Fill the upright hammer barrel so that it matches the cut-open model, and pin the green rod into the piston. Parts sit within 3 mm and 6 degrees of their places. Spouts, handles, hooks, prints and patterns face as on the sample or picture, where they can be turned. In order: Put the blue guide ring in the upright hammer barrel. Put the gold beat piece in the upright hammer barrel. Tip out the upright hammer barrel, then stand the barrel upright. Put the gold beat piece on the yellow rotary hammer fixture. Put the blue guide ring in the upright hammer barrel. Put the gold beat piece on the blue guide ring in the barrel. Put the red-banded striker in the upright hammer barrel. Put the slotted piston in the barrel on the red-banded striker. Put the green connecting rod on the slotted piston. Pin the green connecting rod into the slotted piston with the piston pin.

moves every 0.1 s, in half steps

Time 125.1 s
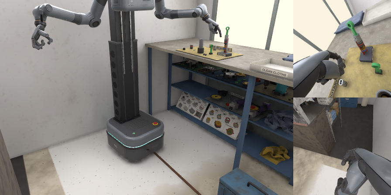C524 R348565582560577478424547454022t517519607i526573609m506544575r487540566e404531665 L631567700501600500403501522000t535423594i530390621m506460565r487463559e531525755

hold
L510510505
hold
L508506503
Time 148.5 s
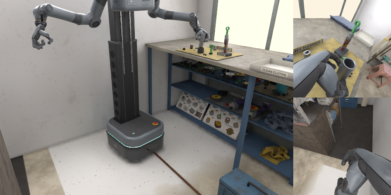C524 R349564582560577478424546455022t517519607i526573609m506544575r487540566e405531666 L609576689468557424406469516015t516476608i526433610m506455563r486457556e518523758

L500500504501500502500
hold
hold
hold
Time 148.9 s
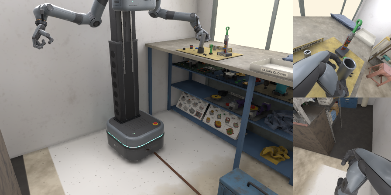C524 R349564582560577478424546454022t517519607i526573609m506544575r487540566e404531665 L610576689467557425407467516015t516476608i526433610m506455563r486457556e517522758

hold
L499500503
L499500503
hold
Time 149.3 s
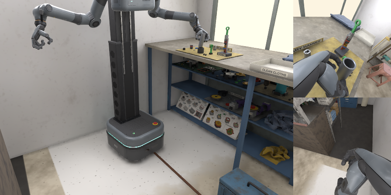C524 R348564582560577478424546454022t517519607i526573609m506544575r487540566e404531666 L609576689468557425407468516015t516476608i526433610m506455563r486457556e517522758

hold
hold
hold
L499502503
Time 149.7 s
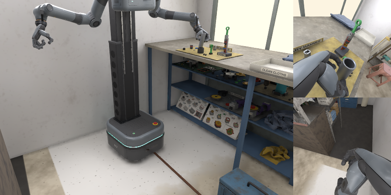C524 R349564582560577478424546454022t517519607i526573609m506544575r487540566e404531665 L609576689467557425407467516015t516476608i526433610m506455563r486457556e517522758

L499506503501502502500
L499508503t506478492
L501508504
L505504502
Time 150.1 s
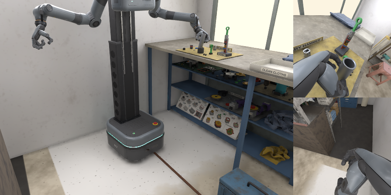C524 R349564582560577478424546454022t517519607i526573609m506544575r487540566e404531666 L609578689466557425407467517016t517476608i526433610m506455563r486457556e518523758

L505500502
L503500501
L503500501499500498500
L499500503497500493500
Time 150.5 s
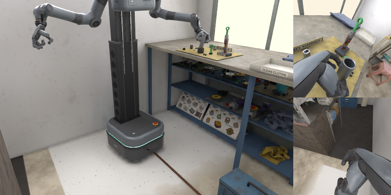C524 R349564582560577478424546454022t517519607i526573609m506544575r487540566e404531666 L610578689466557425407467517016t517477608i526433610m506455563r486457556e519523758

L493500505496500484500
L490500506495498483500
L491500505494498485500
L491502505495500487500
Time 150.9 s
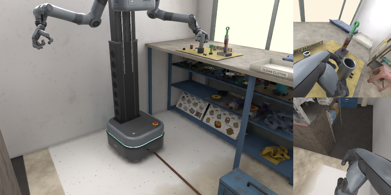C524 R349564582560577478424546454022t517519607i526573609m506544575r487540566e404531666 L609578689474558423404479517016t517477608i526433610m506455563r486457556e513524756

L493506505496500491500
L495508504
L497510503
L499506503501502502500
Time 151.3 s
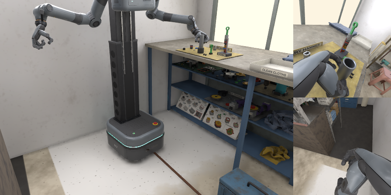C524 R349564582560577478424546454022t517519607i526573609m506544575r487540566e404531666 L609580689476558422403483517016t517477608i526433610m506455563r486457556e511525755

hold
hold
L497500503
hold
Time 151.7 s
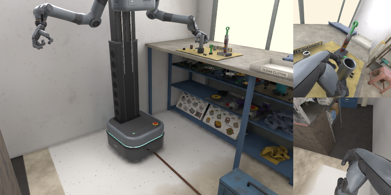C524 R349564582560577478424546454022t517519607i526573609m506544575r487540566e404531666 L609580689475558422403482518016t517477608i526433610m506455563r486457556e512525755

hold
L500502504
hold
hold
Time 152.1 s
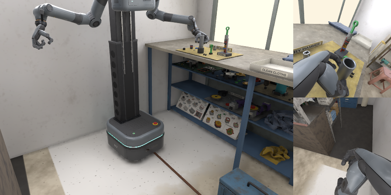C524 R349564582560577478424546454022t517519607i526573609m506544575r487540566e404531666 L609580689475558422403482518016t517477608i526433610m506455563r486457556e512525755

hold
L497506503499498498500
L497516503
L497522503499500498500
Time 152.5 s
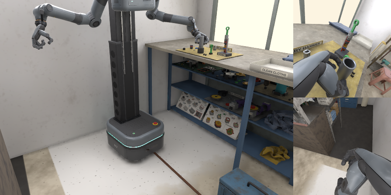C524 R349564582560577478424546454022t517519607i526573609m506544575r487540566e404531666 L609582689476558422403483517016t517477608i526433610m506455563r486457556e512526754

L497526503
L499528503
L499526503
L497516503
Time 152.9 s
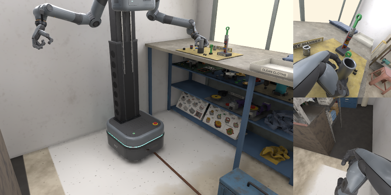C524 R349564582560577478424546454022t517519607i526573609m506544575r487540566e404531666 L609588689476558422403484517016t517477608i526433610m506455563r486457556e513528752

hold
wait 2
L499504503t504482494i498519488
Lt501494499i499507497
Lt500501500i500499500
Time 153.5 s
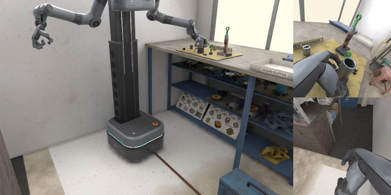C524 R348564582560577478424546454022t517519607i526573609m506544575r487540566e404531666 L608588689477558422403484517016t517477608i526433609m506455563r486457556e513528752

Li500499500
Lt500502500i500499500
Lt500503500i500499500
Lt500507501i501494500m500500502r500501502
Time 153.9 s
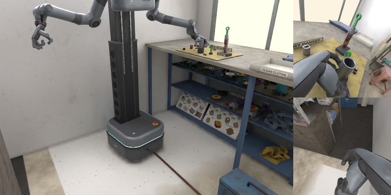C524 R348564582560577478424546454022t517519607i526573609m506544575r487540566e404531666 L608588689476558422403484517021t517480608i526430610m506455563r486457556e513528752

Lt500507500i501491499m500501506r500501505
Lt500503499i501493499m500502507r500501505
Li500498500m500501507r500501505
Li500501500m500500506r500501505
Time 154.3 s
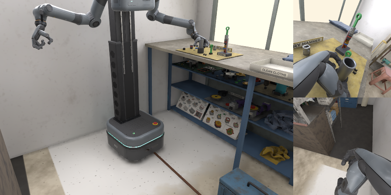C524 R348564582560577478424546454022t517519607i526573609m506544575r487540566e405531666 L608588689476558422403484517028t517484608i527423609m506457571r487459562e513528752

Lt500499500m500499504r500501505
hold
Lm500499502
L502500506
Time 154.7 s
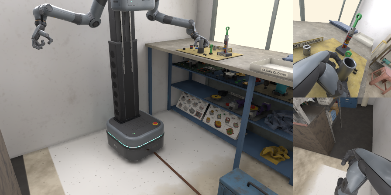C524 R348564582560577478424546454022t517519607i526573609m506544575r487540566e405531666 L608588689477558422403484517027t517484608i527424609m506456574r487460566e513528752

L507484523m500500502
R505498502 L511468545502498499500
R519496495499496503500 L514466552509492496500m500500499
R537494484498490507500 L513472549517486493500m500500499
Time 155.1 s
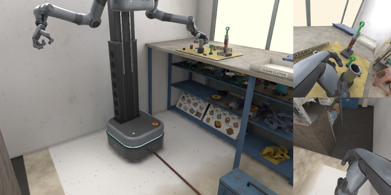C524 R350564581560577478424546453022t517519607i526573609m506544575r487540566e406532666 L610582697479561423402484514027t517484608i527424609m506456576r487460566e512525755

R549494470497484510500 L512478541523480493500
R558496460495480510500 L509486533526478494500
R569498452494476511500 L508492531528478494500
R578496448494472513500e494496500 L510496532528478495500
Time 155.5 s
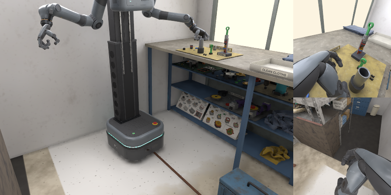C524 R364563571555582486430537439022t517519607i526573609m506544575r487540566e409534666 L612578706496577437401489493027t517484608i527424609m506456575r487460566e506522757

R584496452495470515500e488492502 L511498534529476497500
R587496458493468516500 L510502537530476499500
R587496458492468514500 L509508535530476499500e476518473
R587496460494470513500 L510510532530478501500e486512482
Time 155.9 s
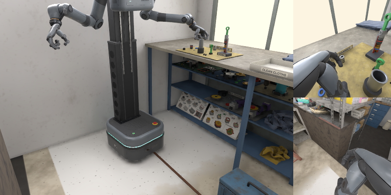C524 R380562562549587493441527424022t517519607i526573609m506544575r487540566e410534666 L614578713505588453403492475027t517484608i527424609m506456575r487460566e501526751

R587496464495470515500e480494493 L508510531531478503500e498508488
R586498468493470516500e471488496 L508512531529478504500e501512487
R586500473492470514500e464484495 L508514531528478506500e507520478
R587498475494470513500e453480490 L506516532528476506500e511526474
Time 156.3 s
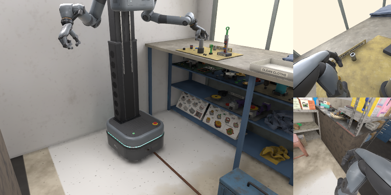C524 R400562554538592499458517411022t517519607i526573609m506544575r487540566e406532666 L616581720508596475409496458027t517484608i527424609m506456575r487460566e503529748

R586498479494470513500e443474486 L505516530529478508500
R586500484494470513500e458486480 L505518528530478510500
R584500489494470513500 L504520526528478511500
R584498491494470511500 L501522523528478511500
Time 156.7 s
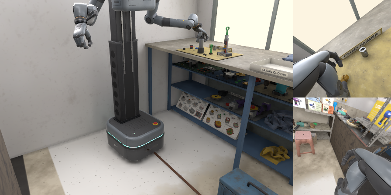C524 R422561550526597504481509402022t517519607i526573609m506544575r487540566e398529662 L618586728502600500420501441027t517484608i527424609m506456575r487460566e509534743

R586498494494470513500 L501526519526478511500
R590498499492470514500 L506530515522480513500
R595498502492470514500 L505530509517484511500
R595500506494470513500 L504528505512490508500
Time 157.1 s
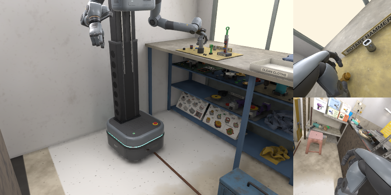C524 R439561549515599504500504400022t517519607i526573609m506544575r487540566e397532656 L618591730493599514428505431027t517484608i527424609m506456575r487460566e517539738

R594500510494470513500 L501518504506496504500
R591498514494470513500 L499506503503498501500
R580500514496474512500 L496502501
R570500514495478510500
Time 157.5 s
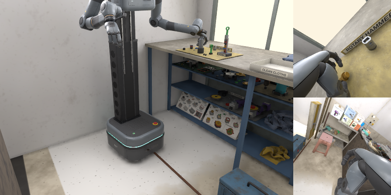C524 R461560552503600501524501403022t517519607i526573609m506544575r487540566e398535646 L618593731491598517429505429027t517484608i527424609m506456575r487460566e519540737

R554500513497482508500
R537502511500488504500
R518502508500494500500
hold
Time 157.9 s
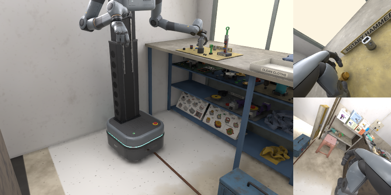C524 R468560553499600500532500405022t517519607i526573609m506544575r487540566e399537640 L618593731491598517429505429027t517484608i527424609m506456575r487460566e519540737

R497500503500500500500
hold
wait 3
R499502503 L501502502
hold
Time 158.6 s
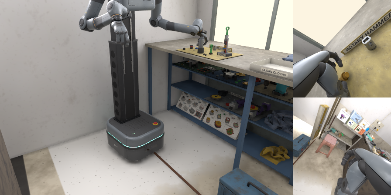C524 R468560553499600500531500405022t517519607i526573609m506544575r487540566e399537640 L618593731491598517429505429027t517484608i527424609m506456575r487460566e519540737

L501502502
R499502503
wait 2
L499516503500502500500t500495500i500505500
L500528504500504500500
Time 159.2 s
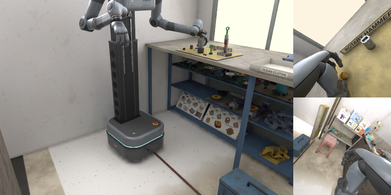C524 R468560553499600500531501405022t517519607i526573609m506544575r487540566e399537640 L618595731491598517429505430024t517481608i526426609m506456575r487460566e519540737

L500526504t500495500i500505500
L499518503i500505500
L498510501t500498500i500505500
Lt500498500i500505500
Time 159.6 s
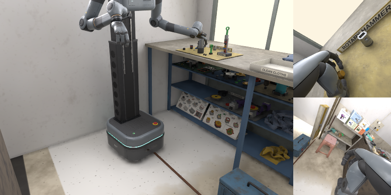C524 R468560553499600500531501405022t517519607i526573609m506544575r487540566e399537640 L619598731491598517428505431016t517477608i526433609m506456575r487460566e519540736

Lt500497500i500505500
Lt500497500i500505500
Lt500497500i500505500
Lt500497500i500505500
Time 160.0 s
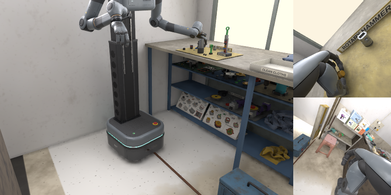C524 R468560553499600500531500405022t517519607i526573609m506544575r487540566e399537640 L618598731491598517428505431010t518474608i525439609m506456575r487460566e519540736

Lt500496500i500505500
Lt500496500i500505500
Lt500500499i500505500
Lt500498498i500503498
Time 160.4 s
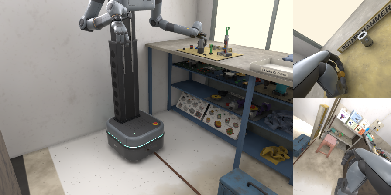C524 R468560553499600500531500405022t517519607i526573609m506544575r487540566e399537640 L618598731491598517428505431006t517472608i525442610m506456575r487460566e519540736

L499500503t501494497i500505496m500500497r500500497
L499486503497502499500t501490496i499507495
L496472501494504496500m500500497r500500497
L492468501486510492500t502490496i499509496m500500497r500500497
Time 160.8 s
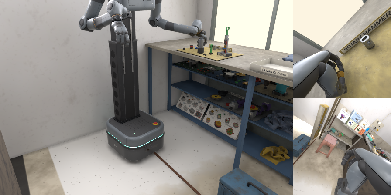C524 R468560553499600500531501405022t517519607i526573609m506544575r487540566e399537640 L618595731492599515427505432004t516471608i525443608m506456572r487460564e517539737

L486468503479516489500m500500497r500500497e463480527
L480468504475518486500m500500497r500500497e452472532
L475472501473518487500e447470529
L470476499472518487500m500500497r500499497e450460537
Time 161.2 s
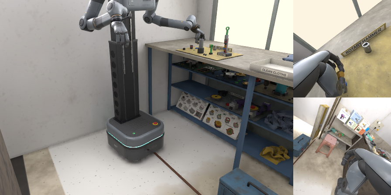C524 R468560553499600500531500405022t517519607i526573609m506544575r487540566e399537640 L615588730503600498419501441004t516471608i525444608m506456568r487459560e506533744

R499502503 L467478498472520487500e454448546
L467482498470520490500e458446540
L465484499469520493500m500500497r500499498e460450530
L465486499469518493500
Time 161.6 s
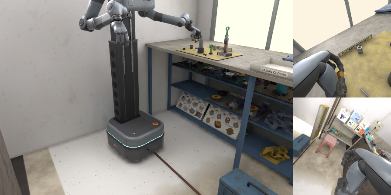C524 R468560553499600500531500405022t517519607i526573609m506544575r487540566e399537641 L607582728509596472410496456004t516471608i525444608m506456565r487458557e494521753

L465490499470518495500e470456522
L463492497471520496500e476456522
L463494497469520497500e484454525
L463496499470518499500e492456524
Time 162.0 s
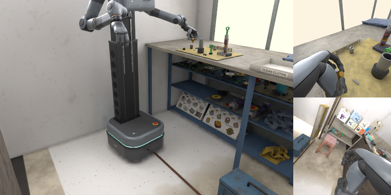C524 R468560553499600500531501405022t517519607i526573609m506544575r487540566e399537641 L599580726507586450405491471004t516471608i525444608m506456564r486458556e488509758

L463498499470518499500e489480504
L464500497468520502500t504490495m500499500r500499500e487504488
L464502495469520503500e494510490
L463504493469520503500e504506500
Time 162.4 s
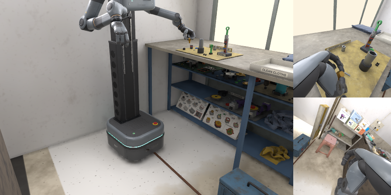C524 R468561553499600500531501405022t517519607i526573609m506544575r487540566e399537641 L591579724498573432402486488004t516471608i525444608m506455564r486457556e484506758

L464506495467520504500
L464510497468520506500
L466514494469520508500
L472518494471520509500
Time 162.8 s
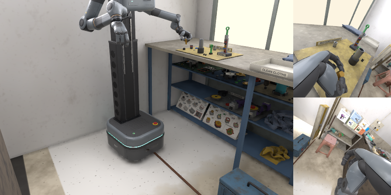C524 R468560553499600500531500405022t517519607i526573609m506544575r487540566e399537641 L583581722485555418402481506004t516471608i525444608m506455564r486457556e486510757

L477522496475518508500
L487528499481514507500
L494528500487508505500
L498518501494504502500
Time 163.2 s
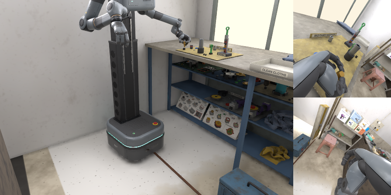C524 R468560553499600500531500405022t517519607i526573609m506544575r487540566e399537641 L580585721475543413404479517004t516470608i525444608m506455564r486457556e492516756

R499500503
hold
hold
L500504500499500515500
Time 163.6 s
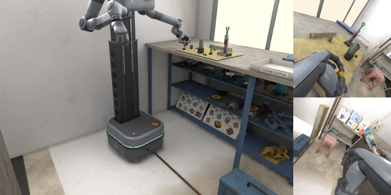C524 R468560553499600500531500405022t517519607i526573609m506544575r487540566e399537641 L580585721474543413404478517004t516470608i525444608m506455564r486457556e493516756

L502508499500500528500
L502508499502500521500
hold
R499502503
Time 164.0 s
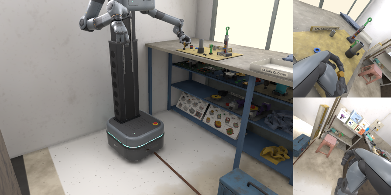C524 R468560554499600500531500405022t517519607i526573609m506544575r487540566e399537640 L581586720469540414408466517004t516470608i525444608m506455564r486457556e496515759

hold
hold
hold
L501506504497500497500
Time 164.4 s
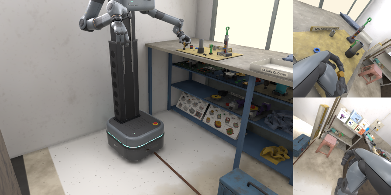C524 R468560553499600500531500405022t517519607i526573609m506544575r487540566e399537641 L580586720469540414407466517004t516470608i525444608m506455564r486457556e496515759

L501508502
L501508502497500497500
L499510503499500498500
L499516503
